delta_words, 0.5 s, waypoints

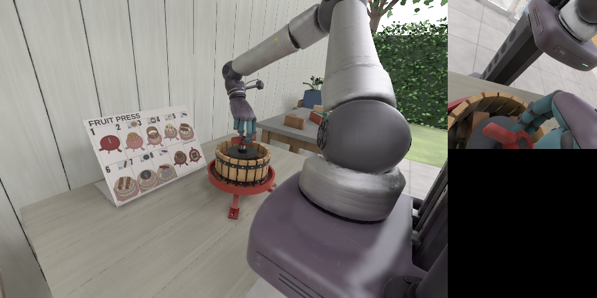R 87 253 674, -1 100 1, 37 1 -93, 22, tips 13 28 124, 23 64 125, 6 65 125, -10 43 56, -22 42 51. Base. Camera 1233, 2 41 91, 100 -6 0

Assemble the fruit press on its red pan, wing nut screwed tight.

R right 1 down 1 away 1 cw 14 close 15t506533487i498484494m500482492r499500500l500500500 B500500500
